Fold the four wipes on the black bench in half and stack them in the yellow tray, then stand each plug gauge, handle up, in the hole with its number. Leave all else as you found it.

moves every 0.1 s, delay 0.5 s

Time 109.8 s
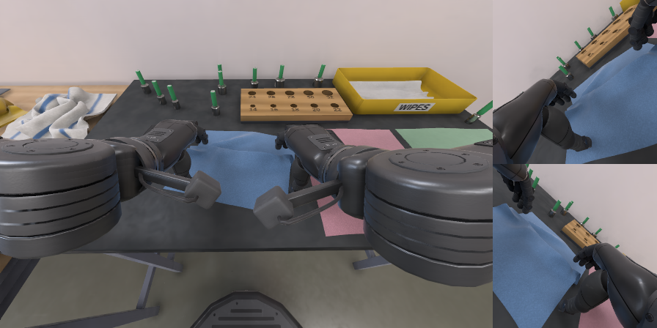C552 R520565301495595530483470594078t515500625i521593625m504593625r487594621l472594607e605522273 L473565305504595531486531406079t515500624i521406626m504406625r487407622l472405607e388521268 E500531

R499498499499500501500t500511500i500487500m500488500r500488500l500490502 L500500499500501498500t500487501i500511500m500512500r500511500l500509502
R498497498498500502500t500511500i500487500m500488500r500488500l500486501 L499498499499501497500t500485501i500511500m500512500r500511500l500513502
R497496497497499504500t500510500i500488500m500488500r500488500l500488500 L499495497498501497500t500488500i500511500m500512500r500512500l500514500
R497495495497499504500t500510500i500488500m500488500r500488500l500489500 L499494496498501496500t500491500i500511500m500512500r500512500l500511500
R498495495497499504500t500510500i500490500m500488500r500488500l500495500 L499494496497501496500t500491500i500512500m500512500r500512500l500510500
R497495496497499504500t500510500i500495500m500495500r500495500l500495500 L499495497497501496500t500491500i500506500m500505500r500506500l500505500
R497495497497499504500t500500499i500499500r500497500l500496500 L499495497497502496500t500497500i500506500m500504500r500504500l500503500
R497497496497499503500t500504499i500496500m500498500l500497500 L499497497497501497500t500496500l500501500
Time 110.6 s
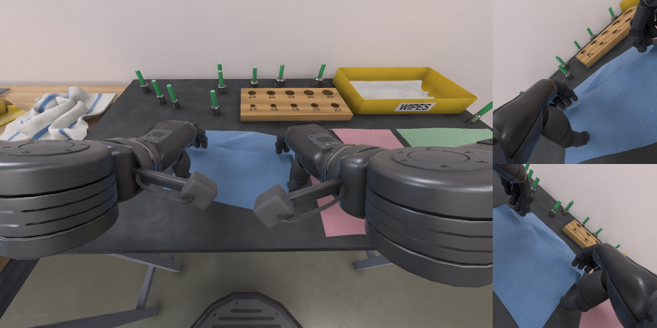C552 R519565300494596529483471594057t515510625i521581625m504582625r487583622l472583610e605522273 L473566305506595530486530406057t515489625i521416626m504417625r488417622l473415609e387521266 E500531

R497499495497500501500t500503500i500499500m500498500 L499499497496501499500t500497499i500504499
R496501494497500500500t500503500i500499500m500499500r500499500 L500500497496500501500t500498500i500501500
R496501495496500499500t500499500i500501500 L500500497496500501500
R496501495496500499500t500501500i500501500 L500501496497500500500i500499500
R496500495496500499500 L500501496497500500500
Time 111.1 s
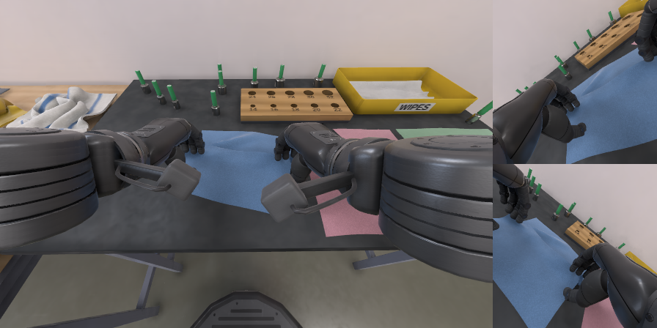C552 R517563299487596524484474595031t515523624i521568625m504569625r487569622l472571609e607522271 L473563303513596525486527405030t515476625i521430626m504431625r488431622l472429609e383523263 E500531

R496501494497500499500m500499500 L500501496497500501500
R496501494497500499500 L500500497496500501500e502496500
R497501494497500500500 L500500497496500501500e501497500
R497500494496500500500 L500501497496500500500e501497499
R496501494496500500500 L500501497497500500500e501499500
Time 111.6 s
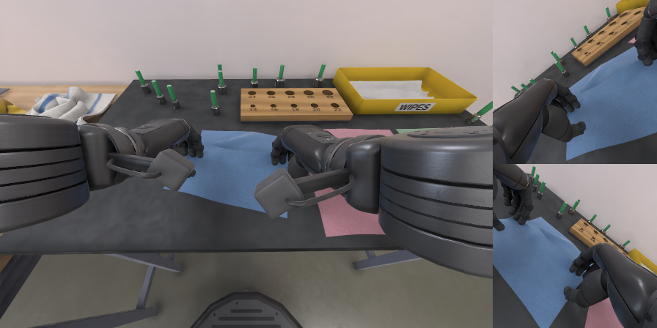C552 R515563296487598517484481597028t515525624i521567625m504568625r487568622l472570609e605521273 L472564302514597519486521403026t515474625i521433625m504433625r488432622l472430609e383523262 E500531

R496500495497500499500 L500500497497500500500
R496501494497500499500 L500500496497500501500
R497501495497500499500 L500501496497500501500
R497500495497500500500 L500501497497500501500
R498500496497500500500 L500500498
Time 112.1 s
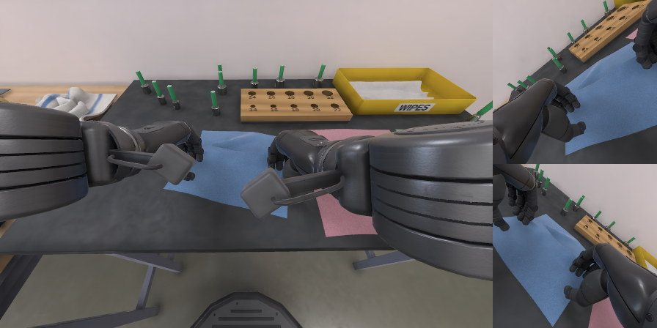C552 R514564294487598512483486598026t515526624i521567625m504567625r487568622l472570609e603521274 L472565301513598513485515402026t515474625i521433625m504433625r488432622l472430609e383522263 E500531

L500499498498500500500
L500499498
R500499499
hold
hold
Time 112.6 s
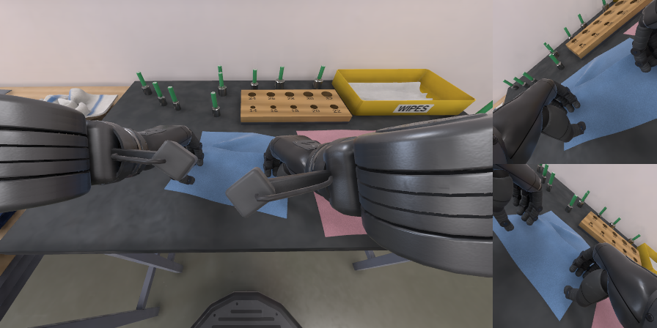C552 R512566292488599507483492598026t515526624i521567625m504567625r487568622l472570609e600520276 L472566299512599508485510402026t515474625i521433625m504433625r488432622l472430609e383522263 E500531

L500499500
R500499501 L500499501 B498500500
R500499504 L500499504 B496500500
R500499506 L501499506 B493500500
R500499509 L501498509 B490500500
R501499511 L501499511 B488500500
R501499514 L500499513 B486500500
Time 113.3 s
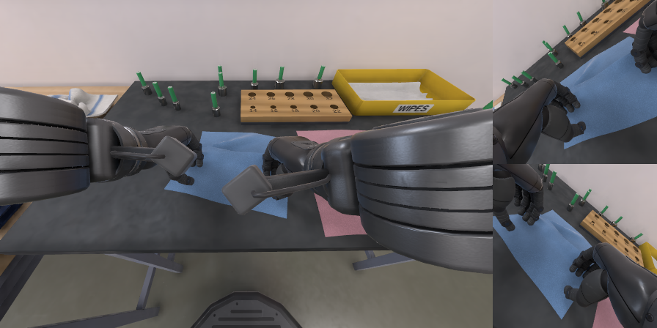C552 R511566292488599505483493598026t515526624i521567625m504567625r487568622l472570609e600520276 L472566299512599506485508401026t515474625i521433625m504433625r488432622l472430609e383522263 E500531

R500499515 L500499515 B485500500
R500499516 L500499516 B484500500
R500499515 L500499516 B484500500
R501499515 L500499515 B484500500
R500499514 L500499514 B485500500
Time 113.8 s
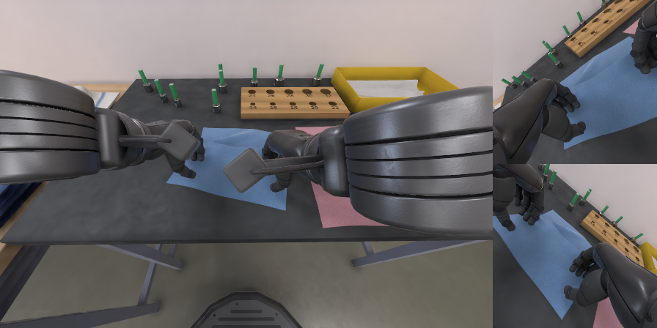C552 R512566297488599505483493598026t515526624i521567625m504567625r487568622l472570609e601522276 L472566304512599506485508401026t515474625i521433625m504433625r488432622l472430609e384523264 E500531

R500499513 L500499513 B487500500
R500499511 L500499511 B489500500
R500499509 L500499509 B491500500
R500499506 L501499506 B493500500
R500499503 L501499503e501497501
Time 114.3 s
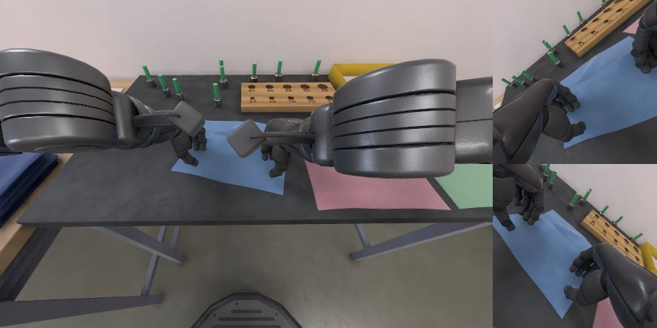C552 R512566304488599505483493598026t515526624i521567625m504567625r487568622l472570609e601523278 L472566311512599506485508401026t515474625i521433625m504433625r488432622l472430609e385524266 E500531

hold
hold
hold
hold
hold
